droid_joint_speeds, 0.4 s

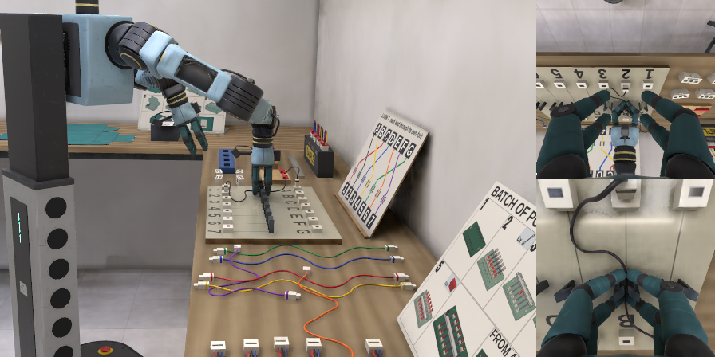R joints 48 55 -71 97 65 -76 -11, 448 -276 33, 0 0 -100, 62 78 0, 0, tips 19 -7 130, 19 9 130, -19 7 129, -19 -9 130. L joints 67 -3 -93 109 45 -88 -18, 304 -160 161, 32 -26 -91, 63 78 0, 39, tips 18 28 131, 19 -27 131, -19 -28 131, -19 28 131. Torso joints 761. Base. Camera -784 -1591 509, 67 70 -24, 73 -69 3

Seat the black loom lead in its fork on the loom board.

[-0.02, 0.03, 0.00, 0.01, 0.00, 0.02, -0.01, 1.00, 0.000, 0.000, 0.000, 0.000, 0.000, 0.000, 0.000, 0.000, 0.000, 0.000, 0.000, 0.000, 0.00, 0.00, 0.00, 0.00, 0.00, 0.00, 0.00, 0.65, 0.000, 0.000, 0.000, 0.000, 0.000, 0.000, 0.000, 0.000, 0.000, 0.000, 0.000, 0.000, 0.000, 0.000, 0.000, 0.000]
